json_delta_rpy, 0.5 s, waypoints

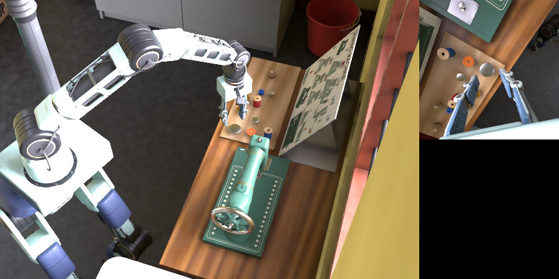R 248 556 89, 0 -1 -100, -40 -92 1, 52. Base. Camera 982 -387 1547, -40 45 -80, 76 65 -2

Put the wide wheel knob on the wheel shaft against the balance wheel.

{"arm": {"position": {"x": 4.7, "y": 2.9, "z": -53.3}, "rotation": {"roll": 0.4, "pitch": 0.0, "yaw": 0.0}}, "base": {"forward": 0.0, "left": 0.1, "turn_left": 0.0}}
